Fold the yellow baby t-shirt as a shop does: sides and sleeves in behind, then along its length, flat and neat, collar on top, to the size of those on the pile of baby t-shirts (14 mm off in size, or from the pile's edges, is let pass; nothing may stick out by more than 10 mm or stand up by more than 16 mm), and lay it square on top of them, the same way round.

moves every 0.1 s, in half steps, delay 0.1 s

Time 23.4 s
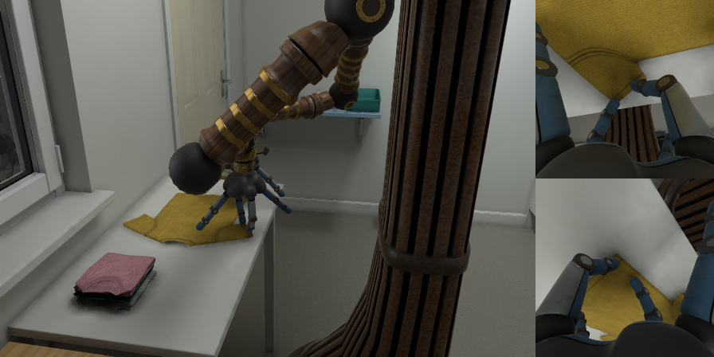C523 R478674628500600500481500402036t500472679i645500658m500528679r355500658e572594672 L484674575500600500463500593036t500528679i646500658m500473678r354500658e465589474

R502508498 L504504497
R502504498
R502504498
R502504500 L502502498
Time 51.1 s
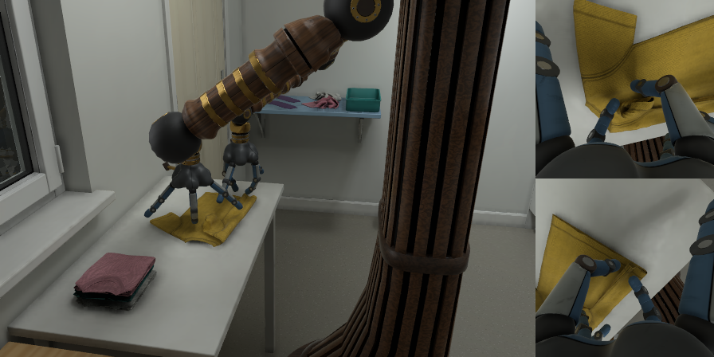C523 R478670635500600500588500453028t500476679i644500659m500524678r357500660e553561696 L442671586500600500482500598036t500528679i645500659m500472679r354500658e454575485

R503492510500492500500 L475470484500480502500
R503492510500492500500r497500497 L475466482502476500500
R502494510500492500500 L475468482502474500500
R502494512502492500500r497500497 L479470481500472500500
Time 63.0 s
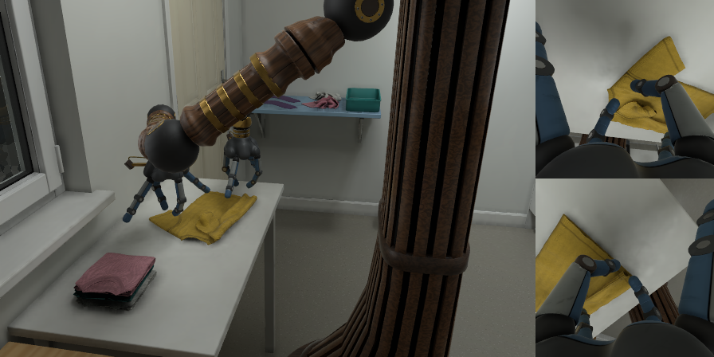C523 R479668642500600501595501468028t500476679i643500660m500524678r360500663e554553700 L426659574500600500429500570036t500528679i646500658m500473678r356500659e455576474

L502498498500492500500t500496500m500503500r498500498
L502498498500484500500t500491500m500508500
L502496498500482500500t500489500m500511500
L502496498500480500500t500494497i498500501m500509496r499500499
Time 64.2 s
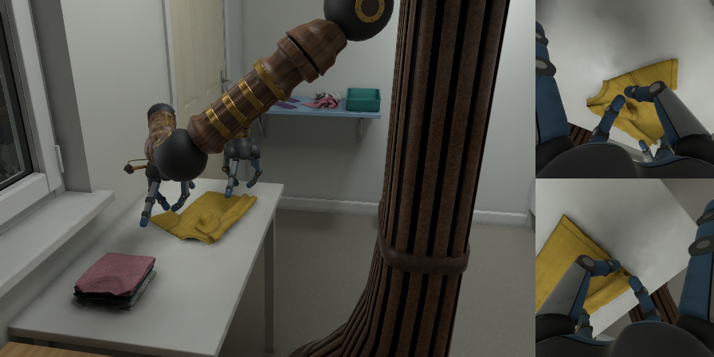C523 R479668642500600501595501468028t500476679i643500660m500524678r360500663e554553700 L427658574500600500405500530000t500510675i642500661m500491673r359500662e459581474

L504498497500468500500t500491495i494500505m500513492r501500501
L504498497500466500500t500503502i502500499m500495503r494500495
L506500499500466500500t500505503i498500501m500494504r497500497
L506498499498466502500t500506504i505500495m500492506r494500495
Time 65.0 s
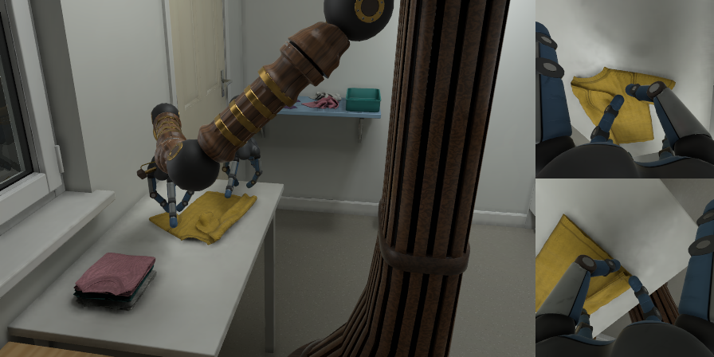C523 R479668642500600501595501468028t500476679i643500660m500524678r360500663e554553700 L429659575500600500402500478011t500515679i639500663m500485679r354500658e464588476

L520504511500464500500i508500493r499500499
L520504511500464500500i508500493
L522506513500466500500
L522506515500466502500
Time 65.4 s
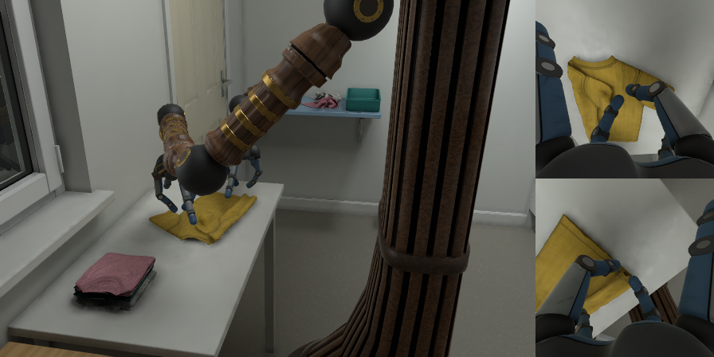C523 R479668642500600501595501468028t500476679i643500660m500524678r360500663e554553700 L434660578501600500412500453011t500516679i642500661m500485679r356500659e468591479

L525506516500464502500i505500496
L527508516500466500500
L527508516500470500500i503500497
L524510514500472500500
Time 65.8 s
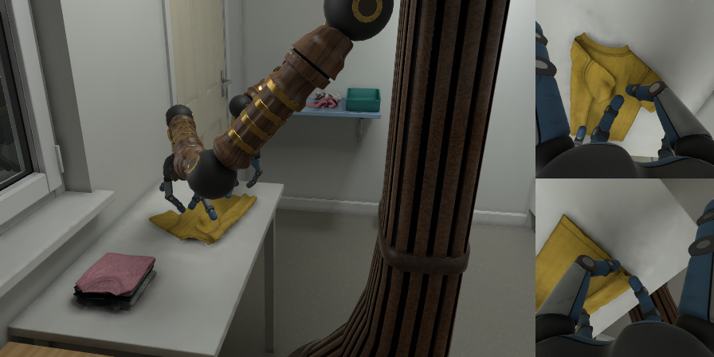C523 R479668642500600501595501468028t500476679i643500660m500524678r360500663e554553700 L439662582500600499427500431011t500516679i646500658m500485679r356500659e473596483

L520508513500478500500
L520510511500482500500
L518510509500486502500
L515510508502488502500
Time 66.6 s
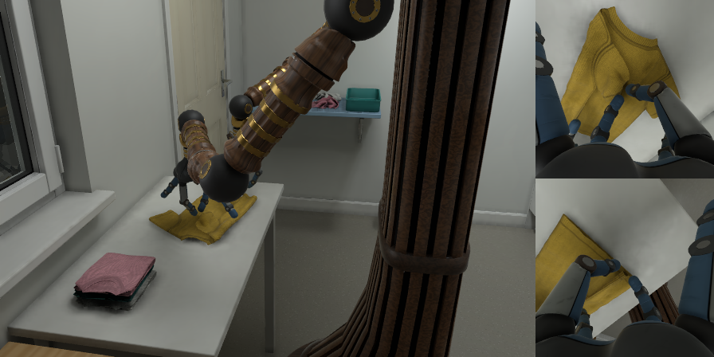C523 R479668642500600501595501468028t500476679i643500660m500524678r360500663e554553700 L446667587500600500447500415011t500516679i646500657m500485679r356500659e479600488

L511514504500494500500
L511512504500496500500
L509510505500496502500
L509510505
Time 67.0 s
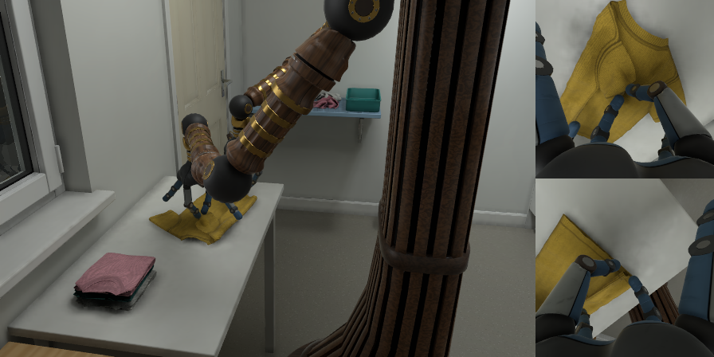C523 R479668642500600501595501468028t500476679i643500660m500524678r360500663e553553700 L448670589500600499451500413011t500516679i646500657m500485679r356500659e480601490

L509510503502498500500
L506510501
hold
hold
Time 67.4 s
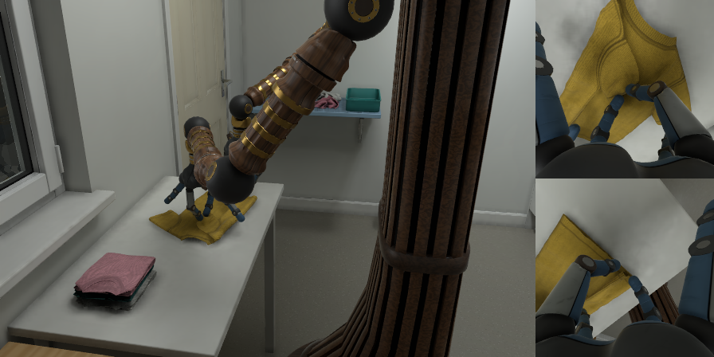C523 R479668642500600501595501468028t500476679i643500660m500524678r360500663e553553700 L449673590500600500452500412011t500516679i646500657m500485679r356500659e482602490

hold
L502500498
L502502498500502500500
L502506498
L502506498
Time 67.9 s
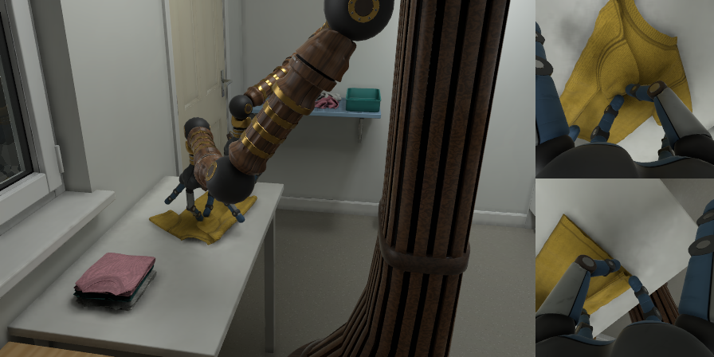C523 R479668642500600501595501468028t500476679i643500660m500524678r360500663e553553700 L449673590500600500451500413011t500516679i646500657m500485679r356500659e482602490

L502506498500500502500
L502506498
L502508498
L502508498
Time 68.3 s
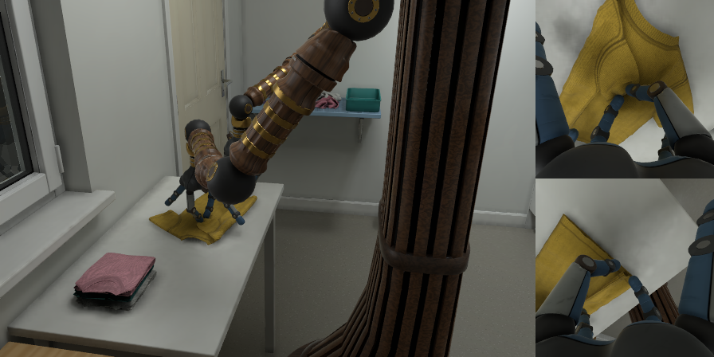C523 R479668642500600501595501468028t500476679i643500660m500524678r360500663e553553700 L449675590500600500451500413011t500516679i646500657m500485679r356500659e482602491

L502506498
L502506498
L502506498
L502504498
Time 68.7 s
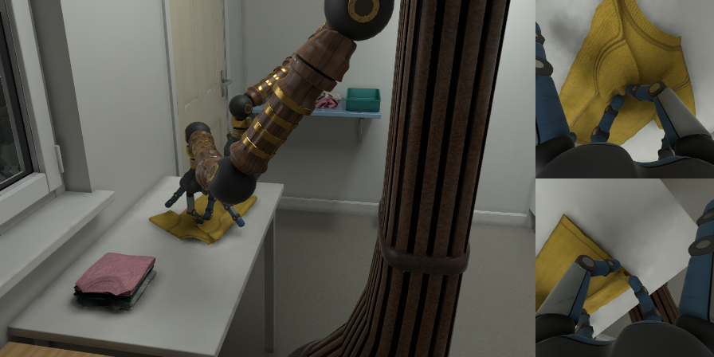C523 R479668642500600501595501468028t500476679i643500660m500524678r360500663e553553700 L449677590500600500451500413011t500515678i646500657m500485678r356500659e483603491

L502504498t500501501m499499501
L502506498
Lm499498501
hold
hold
Lt500502501
L502504498
hold
Lm499497501
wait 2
R498498498500498500500 L502500498t500503502
R494496501 L502494498
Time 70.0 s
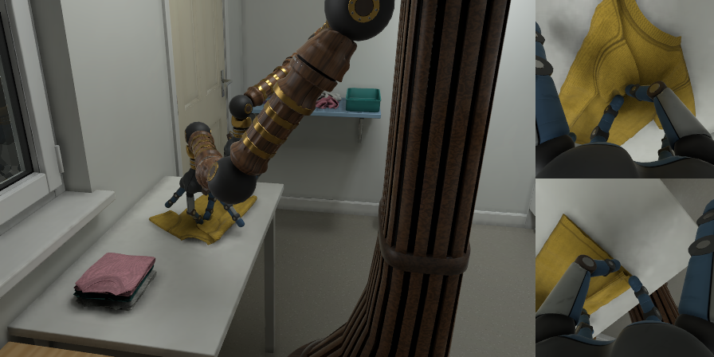C523 R479668642500600501595501468028t500476679i643500660m500524678r360500663e553553700 L449677590500600500451500413011t500515678i646500657m500485678r356500659e483602491

R490496502500498500500 L502488498m499498502
R488496502500496500500 L502484498
R488496500500494500500 L502482498m500501500
R488496500 L500482498t500501499m501500499
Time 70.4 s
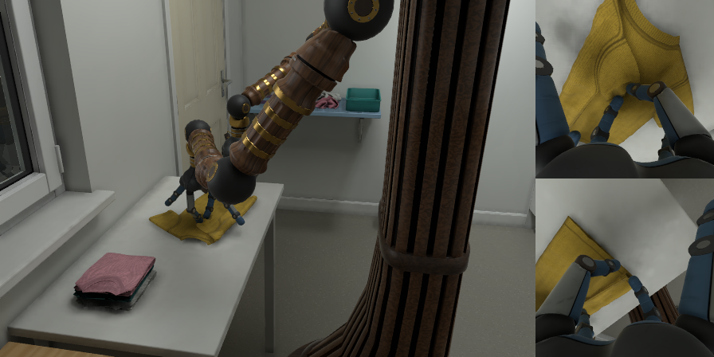C523 R477668643500600500596500471028t500476679i643500660m500524678r360500663e552553700 L449675590500600500451500413016t500518680i646500657m499482680r356500659e482602491

R486498502500496500500 L500482498t500506499m501494499
R486498502500494500500 L500482498500502498500t500510499m500489499
R484498502500494500500 L498484498
R482496501500494500500 L498484500500502500500m500494500
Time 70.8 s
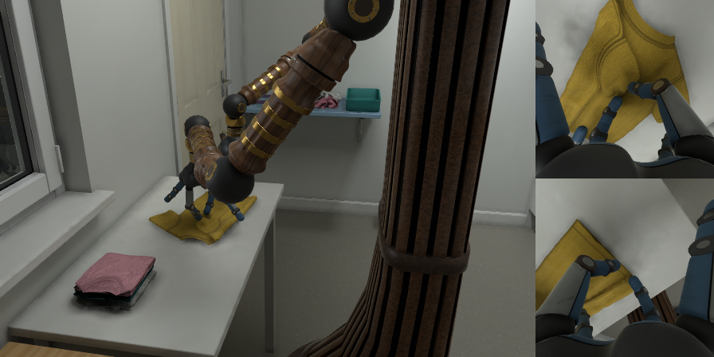C523 R473667644500600500597500474028t500476679i643500660m500524678r360500663e548552700 L449671590500600500451500413026t500523679i646500657m500478679r356500659e481602491

R482496501500494500500 L496486501
R482498501500494500500 L492490499500502500500
R480498499500494500500 L484492500500506500500
R480498499500494500500 L474492504500510500500
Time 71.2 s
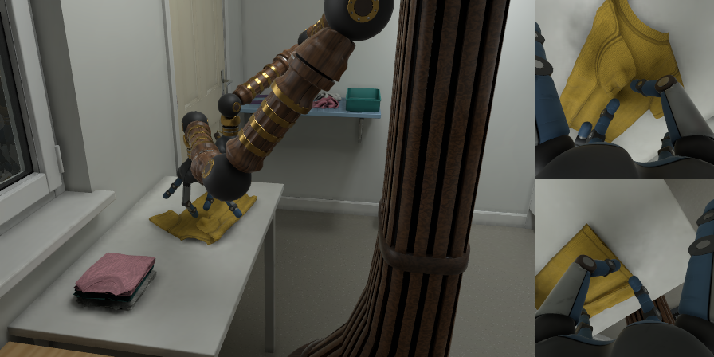C523 R469667644500600500598500479028t500476679i643500660m500524678r360500663e544551700 L447668590500600500449500414036t500528679i646500657m500472679r356500659e480600491

R480498501500494502500 L465490507500512500500
R480498501500492502500 L459490508500514500500
R480498499500492500500 L453492509502514502500
R478498499502494500500 L451494510502514500500
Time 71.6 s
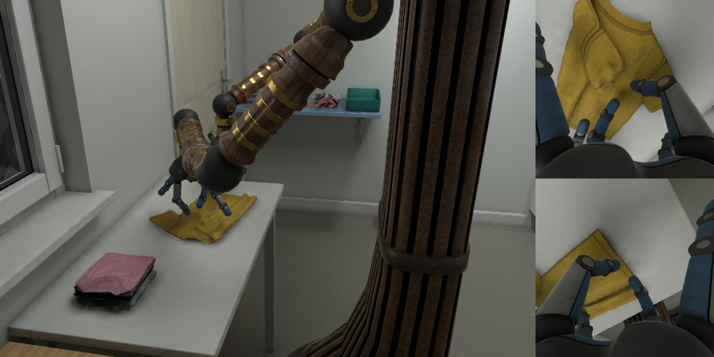C523 R464667645500600500599500484028t500476679i643500660m500524678r360500663e540550699 L439667592500600499442500419036t500528679i646500657m500472679r356500659e474596494

R478498499502494500500 L451494510500516500500
R477498497500494500500 L453494511500514502500
R480500499500494502500 L459496510502512502500
R480502499500492502500 L465496509502510500500
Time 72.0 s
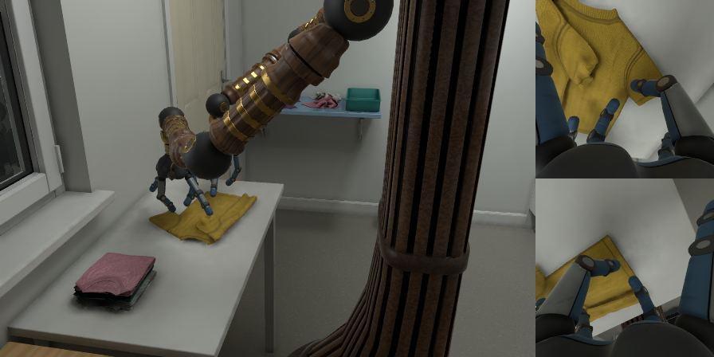C523 R459667645501600500599499489028t500476679i643500660m500524678r360500663e535549698 L428666595500600499433500426036t500528679i646500657m500472679r356500659e469590499

R480504499500494500500 L471498508500510500500
R479504497500494500500 L471502508500508502500
R479504497500494500500 L475506508502508502500
R482506499500494500500 L477504508502506502500
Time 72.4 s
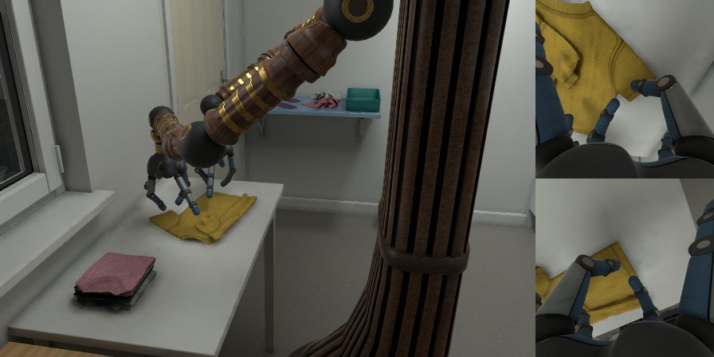C523 R454668645500600500600500494028t500476679i643500660m500524678r360500663e531550696 L421667597501600499428500431036t500528679i646500657m500472679r356500659e465585504

R481506497500494502500 L477506508500506502500
R483506496500494502500 L481506507500506500500
R485504496 L483506507
R486504498500496500500 L485506506500504502500
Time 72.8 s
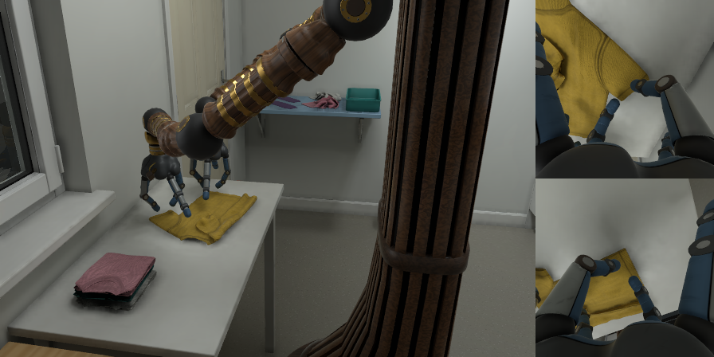C523 R449670645500600500600500499028t500476679i643500660m500524678r360500663e527550694 L416668600501600500424500435036t500528679i646500657m500472679r356500659e464581508

R488504498 L487508506500504502500
R490504498500496500500 L488506504
L494502501502502502500
R500498498 L500498498
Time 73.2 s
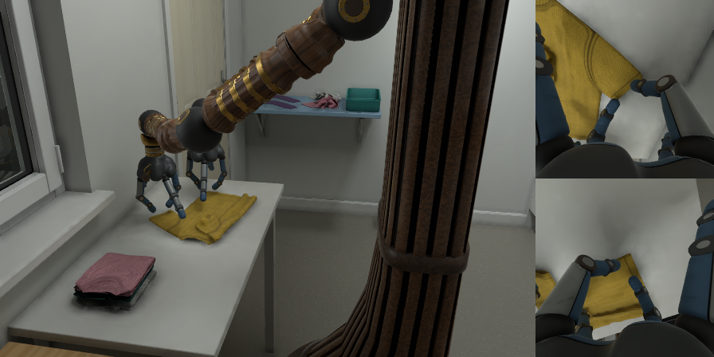C523 R446672645501600500600499501028t500476679i643500660m500524678r360500663e525551693 L412670601501600499423500436036t500528679i646500657m500472679r356500659e463579513

L503498495500500500500
hold
hold
hold
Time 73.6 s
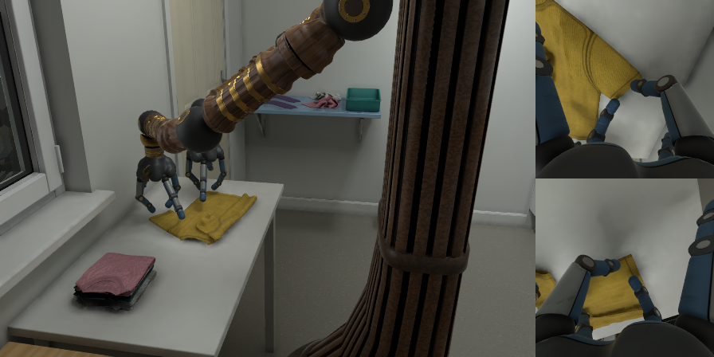C523 R446672645500600500600500502028t500476679i643500660m500524678r360500663e524551693 L412671601500600500422500437036t500528679i646500657m500472679r356500659e463579512

hold
R502500498 L499498492500504500500t500499500m500501500
R502502498 L496498486500506500500t500493497i497500503m500509496r500500499
R500504498502500502500 L494500485500508502500t500497500i500500501m500502500r498500498
R500504498 L494502485500508502500t500496498i499500501m500505498r498500498
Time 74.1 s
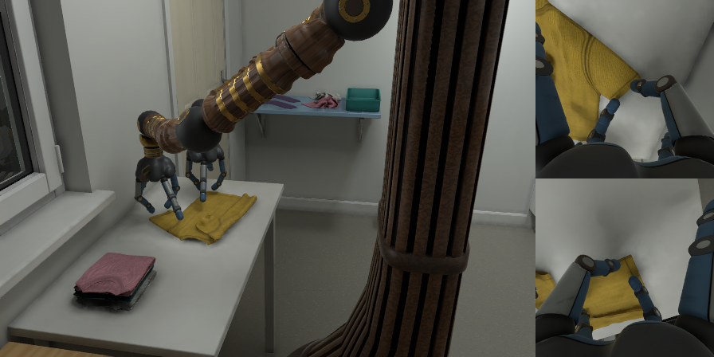C523 R446672645500600500600500502028t500476679i643500660m500524678r360500663e524551693 L411671600500600500421500439032t500526678i646500657m500474678r356500660e463579512

R500504498 L496504484500506500500t500490495i496500503m500514493r501500500
R500506500 L496506486500504500500t500499500i501500499m500501500r497500497
R500506500 L497510490500504500500t500497499i500500499m500505498r498500498
R500504498 L499510492t500507504i506500495m500491505r493500494
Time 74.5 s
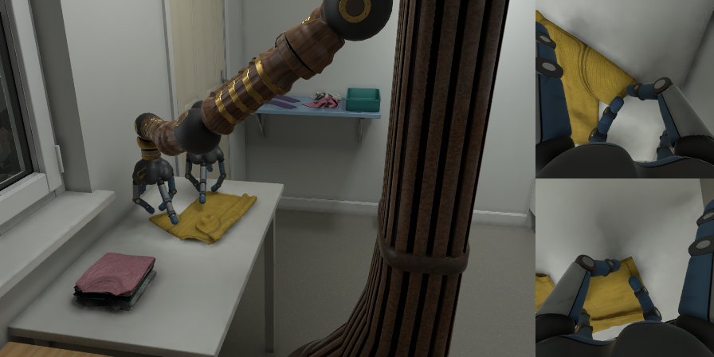C523 R446674645500600500600500502028t500476679i643500660m500524678r360500663e524552692 L410672598500600500418500443014t500518675i640500662m500484674r361500663e463580510

R500504498 L501508494r495500496
L501508494i505500496r495500496
R502500498 Li503500497m500498501r497500497
L502500498
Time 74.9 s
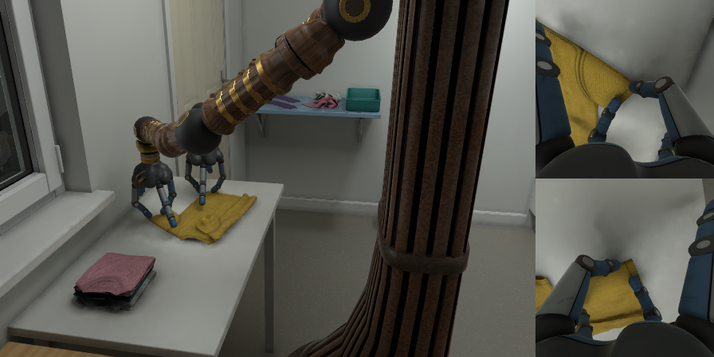C523 R445675645500600500600500502028t500476679i643500660m500524678r360500663e524553692 L409675597500600500417500443028t500524679i645500659m500476678r355500659e463580510

hold
Lr497500497
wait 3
L504496497
hold
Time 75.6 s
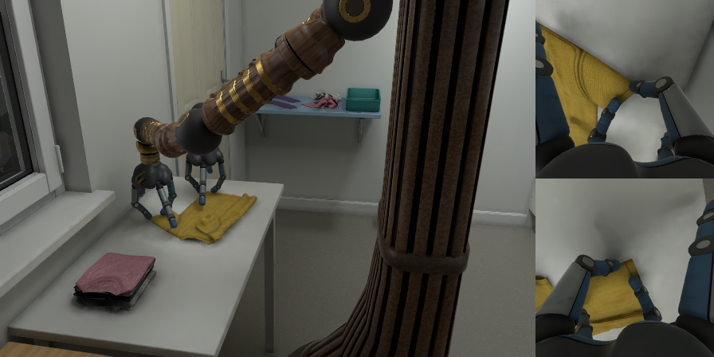C523 R445675645500600500600500502028t500476679i643500660m500524678r360500663e524553692 L409675597500600500418500443029t500525679i646500657m500476678r357500660e463580510

hold
hold
R502500498 L502500498
R502502498 L502502498
R502502498 L502504498
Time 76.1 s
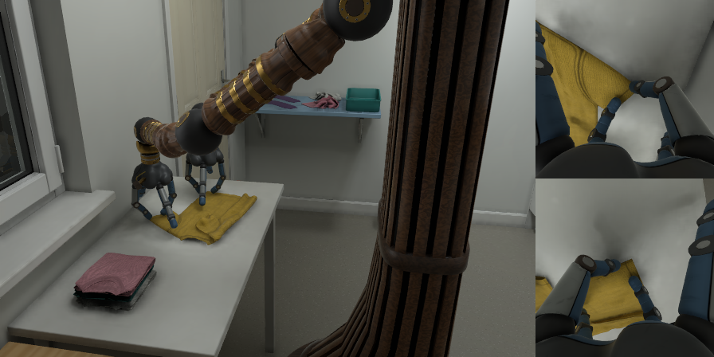C523 R445675645500600500600500502028t500476679i643500660m500524678r360500663e524553692 L409675597500600500418500443029t500525679i646500657m500476678r357500660e463580510

R502502498 L502504498
R502504498 L504504497
R502504498 L503504495
R502502498 L501504496
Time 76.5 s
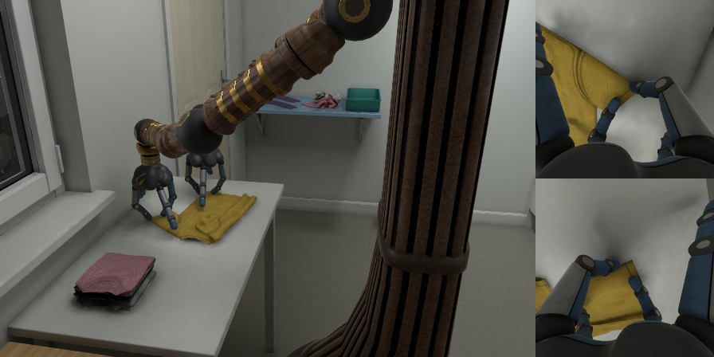C523 R445677645500600500600500502028t500476679i643500660m500524678r360500663e524554691 L409676597500600500418500443029t500525679i646500657m500476678r357500660e464580511

R502502498 L502502498
R502502498
R502504500 L502502498
hold
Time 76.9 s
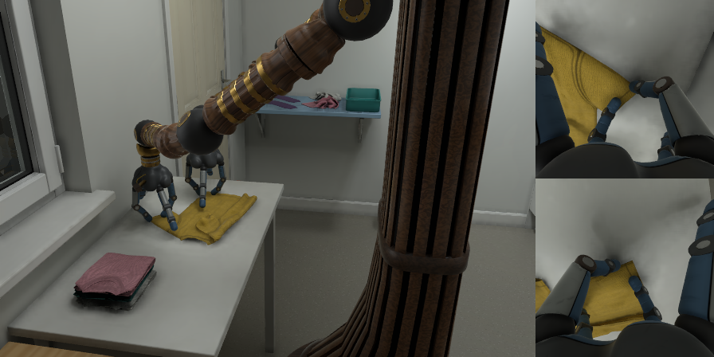C523 R445677645500600500600500502028t500476679i643500660m500523678r360500663e524554691 L409677597500600500418500443029t500525679i646500657m500476678r357500660e464580511

Lm500499501
Rm500502502
hold
Rm500503502
Lm500498502
hold
Rm500504502
R502504498
Rt500501499i502500498m500500501 L504502497t500498499m500502499r498500498
Rt500505497i501500499m500493497r496500496 Lt500494498i496500503m500507497r500500499
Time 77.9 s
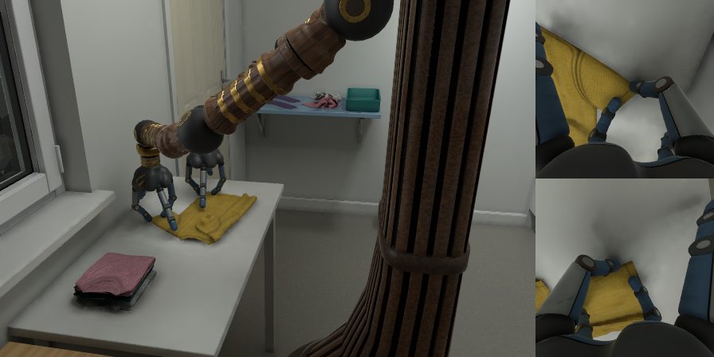C523 R445677645500600500600500502027t500476679i643500660m500523678r360500663e523555691 L409677597500600500418500443028t500525679i646500657m500477679r357500660e464580512

R504502499t500511494i497500502m500485492r499500499 L504502499t500489495i493500506m500514493r502500502
R506502499t500518490i495500504m500476485r502500501 L506500499t500485492i492500506m500521488r504500503
Rt500498503i505500495m500503504r493500494 L506500499t500481488i492500506m500527481r505500504
R506498497t500493507 L506500499t500487492i492500506m500520487r506500505
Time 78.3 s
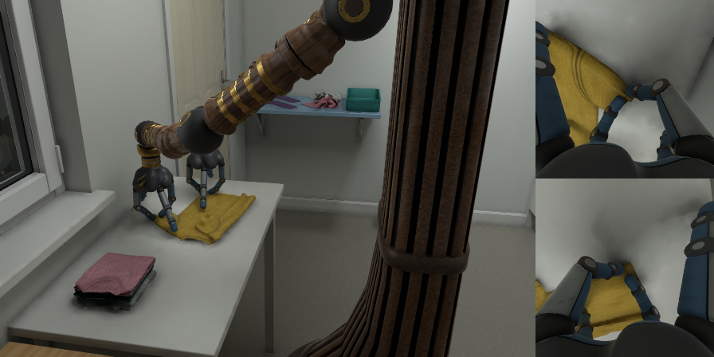C523 R446678645500600500600500502001t500488672i637500665m500508670r363500665e524555691 L410678597500600500418500443003t500513674i640500663m500490672r361500664e464580512

R508500497t500494506m500511508 L506502499t500487492i492500505m500519487r505500503
R508502499t500498501i507500494m500501501 L506504499i492500505r504500503
R508506499t500510495i503500497m500485492r501500500 L504504499t500486491i492500505m500520486r504500503
Rt500518489i498500501m500474483r505500504 L504506499t500485490i492500505m500520485r505500503
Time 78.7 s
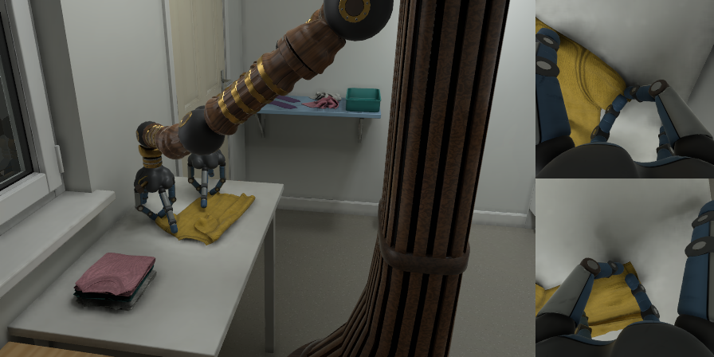C523 R447678645499600501600501502010t500484677i641500662m500514676r356500660e525555691 L410678598500600500418500443000t500512673i630500669m500493671r369500670e465581512

R506502499t500518488i494500505m500473480r508500506 L504506499i491500505r501500501
Ri494500504m500479484r506500505 L506504499i491500504m500521485
R502502498i496500503r504500503 Li493500503r501500500
Ri497500502r502500501 L504502497r501500501
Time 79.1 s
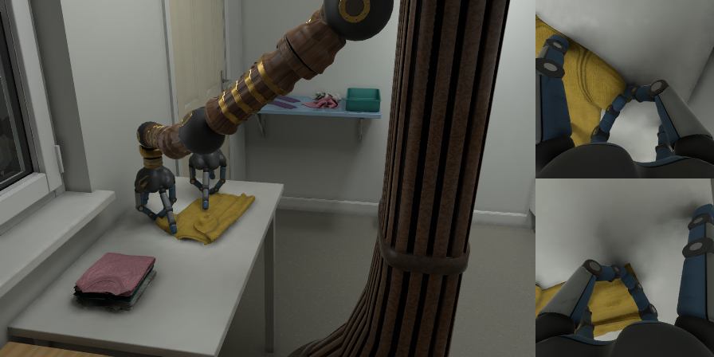C523 R448679645500600500600500502000t500491673i634500668m500504671r368500669e525555691 L411679598500600500418499443000t500512673i621500674m500493671r371500671e465580513

R502504498i495500503 Lr502500501
Ri497500502r501500501 L504504497r503500502
Rt500514491i496500502r504500503 Lr502500501
Ri496500502 Lr501500501
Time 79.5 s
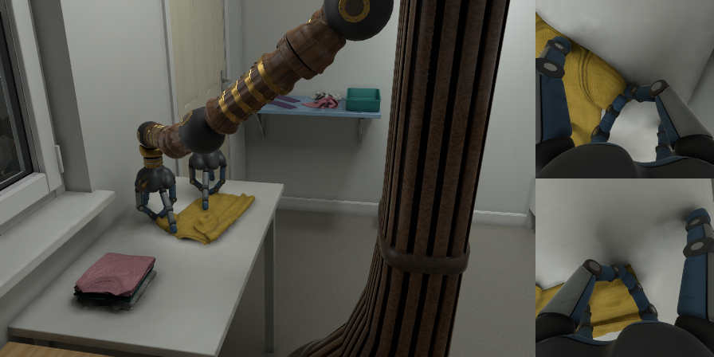C523 R447679645499600501600501502000t500491673i629500671m500504671r370500670e525555691 L411679598500600499418499443000t500512674i619500675m500493672r374500673e465580513

Rr501500500
Ri495500502 L502506498
Ri495500502 Lr497500498
Ri495500502
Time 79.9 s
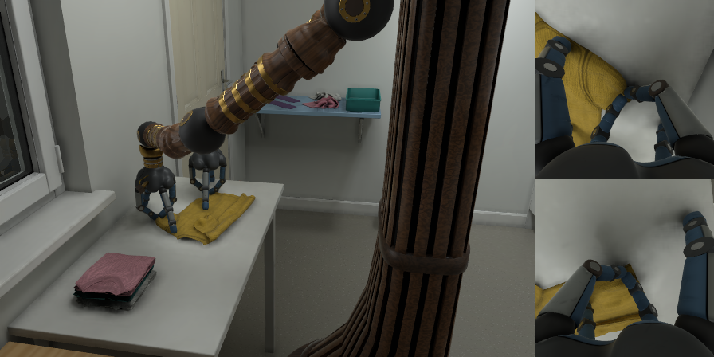C523 R447679645499600500600501502000t500491673i623500674m500504671r375500673e525555691 L411679598500600499418499443000t500512674i619500675m501493672r374500673e465580513

Ri494500502
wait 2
Ri499500501
L504504497
R502502500 L504500497
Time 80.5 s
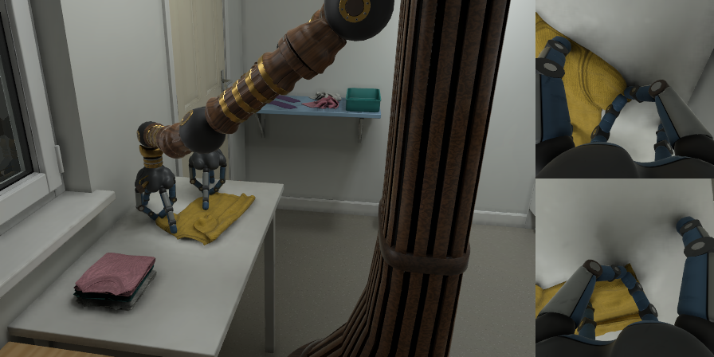C523 R447679645499600500600501502000t500491673i616500677m500504671r375500674e525555691 L411679598500600499418499443000t500512674i619500675m500493672r373500673e465580513

R502498500 L504494497
R502492498 L503486495
R502488498 L505478495
R502484498t500515490 L505474495i499500501
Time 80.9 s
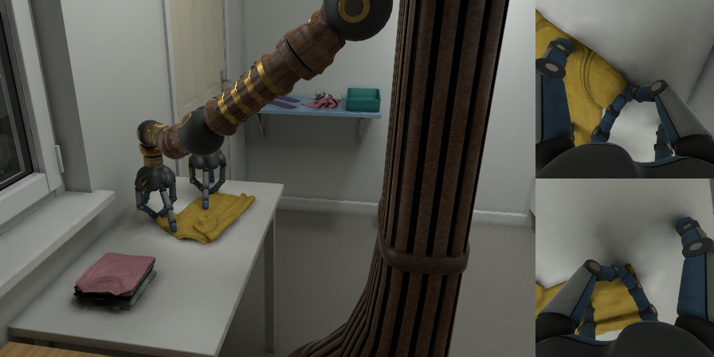C523 R447678645500600500600500502000t500491674i615500677m500504671r377500675e525555692 L411677598500600499418500443000t500512674i616500676m501493672r373500673e465581512

R502482498 L505474495
R502484498 L503476495
R500488498 L504480497
R500490498m500479484 L504486499
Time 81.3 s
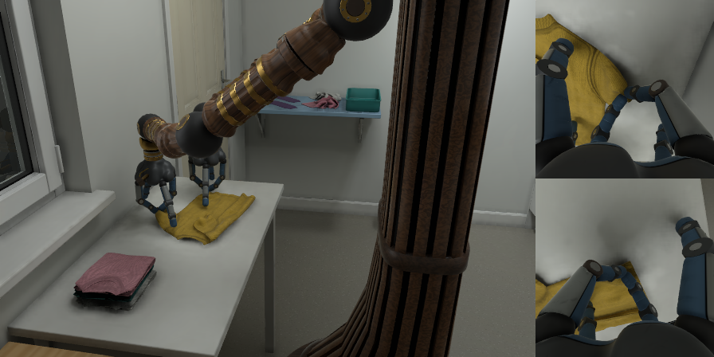C523 R447675645500600501600500502000t500491674i615500677m500504671r377500675e526553692 L412672598500600500418500443000t500512674i616500677m501493672r373500673e464581509

L504492497
hold
Rt500493505i530500480m500511508r477500483
Rt500496505i531500480m500508508
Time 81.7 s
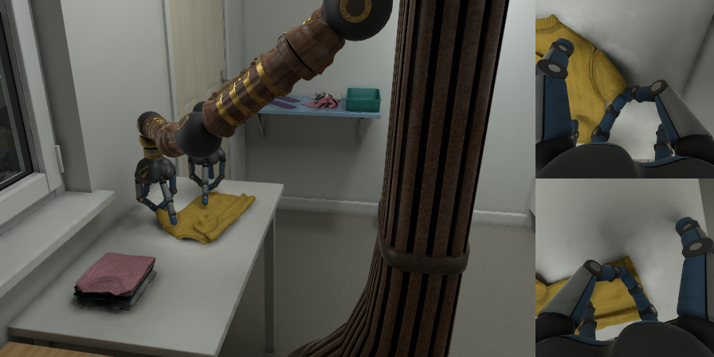C523 R447674645500600500600500502000t500490674i617500677m500504672r377500675e525553693 L412671598500600500418500443000t500512674i616500677m501493672r373500673e463581508

Rt500498504m500506506r481500485
Rt500503501i508500494m500499502
Rt500501500m500500501
Rt500493500m500508500r495500496 L504494497
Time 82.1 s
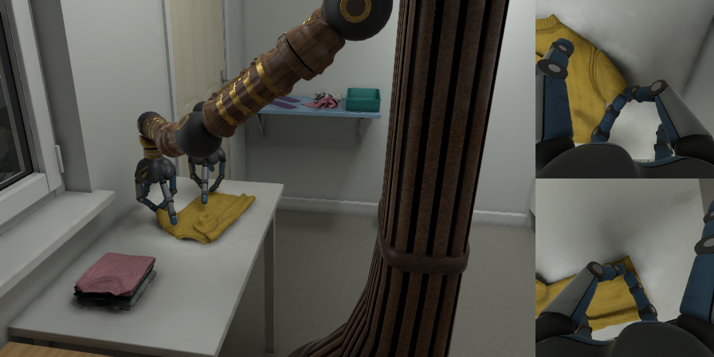C523 R447674645500600500600500502002t500488679i646500657m500510679r358500661e525553693 L412671598500600500418500443000t500512674i616500677m501493672r373500673e463581508

R500498498t500486500m500515500 L504490497
Rt500483500m500519500r497500497 L505488495
R497498496t500484500m500518500 L505488495
R497498496500502500500 L507486495500498500500
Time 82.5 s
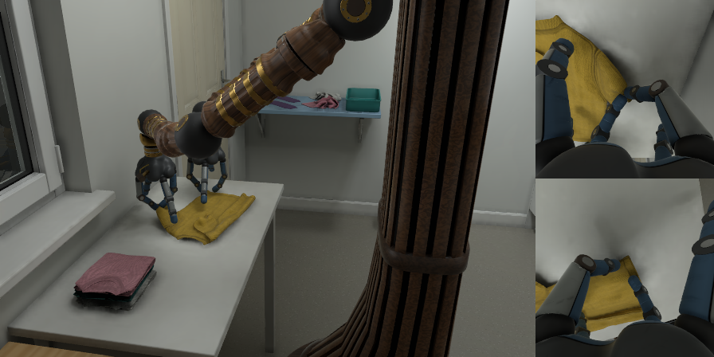C523 R447674645500600500600500502034t500472679i646500658m500526679r354500657e525553693 L412669598500600500418500443000t500512674i616500677m501493672r373500673e463581507

L509486495
R500498498 L511484494500498500500
R498498498 L511484494500496500500
R498498498 L511484494
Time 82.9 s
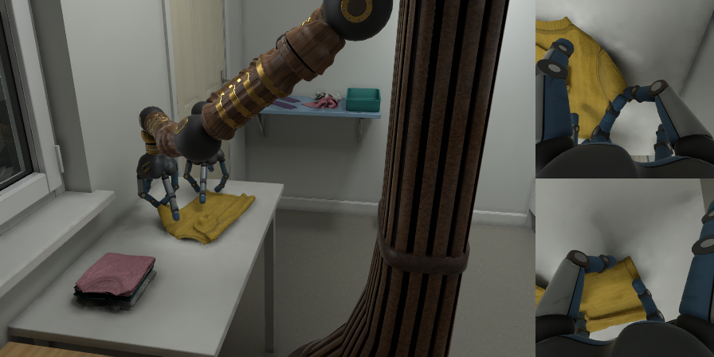C523 R446674645500600500600500501050t500465679i646500658m500534679r354500657e525553692 L414666597500600500419500442000t500512674i616500677m501493672r373500673e463582505

R497498496500502500500 L513484492500496500500
R497498496 L515484492
L517484491502496500500
R500498498 L519484491500494498500
